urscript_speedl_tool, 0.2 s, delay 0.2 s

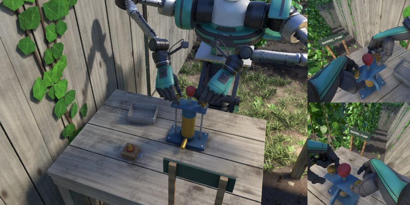R 76 612 791, 41 91 -9, -22 1 -98, 23, tips 20 19 125, 16 70 125, 6 43 74, -10 40 66, -21 39 59. L 173 610 791, -37 90 21, 49 -1 87, 20, tips 17 -24 124, 16 -75 126, 6 -44 74, -10 -40 66, -22 -39 60. Base. Camera 833, -2 62 78, 100 3 0

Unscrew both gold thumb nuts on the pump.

speedl(in_tool([-0.036, -0.003, -0.018, 0.00, 0.00, 0.00]), a=5) # right
rq_move(208) # right
set_thumb([-0.008, 0.010, 0.001]) # right
set_index([0.000, 0.000, 0.000]) # right
set_middle([0.000, 0.000, 0.000]) # right
set_ring([0.000, 0.000, 0.000]) # right
set_little([0.000, 0.000, 0.000]) # right
speedl(in_tool([-0.036, 0.003, -0.015, 0.00, 0.00, 0.00]), a=5) # left
rq_move(202) # left
set_thumb([0.000, 0.000, 0.000]) # left
set_index([-0.001, 0.010, -0.002]) # left
set_middle([0.000, 0.000, 0.000]) # left
set_ring([0.000, 0.000, 0.000]) # left
set_little([0.000, 0.000, 0.000]) # left
set_base([0.000, 0.001, 0.01])
